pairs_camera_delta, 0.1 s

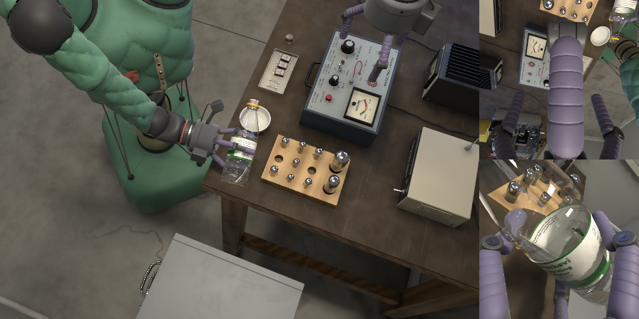R 24 -15 1021, 95 31 9, 11 -5 -99, 81. L 231 -188 728, -3 42 90, -92 35 -20, 102. Camera 1817, 3 -43 -90

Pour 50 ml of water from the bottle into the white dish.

R: position x=+4 y=+5 z=+11 rotation rx=-7.7 ry=-2.1 rz=+0.7 grip=-10 | L: position x=+0 y=+0 z=+0 rotation rx=+0.0 ry=+0.1 rz=+0.0
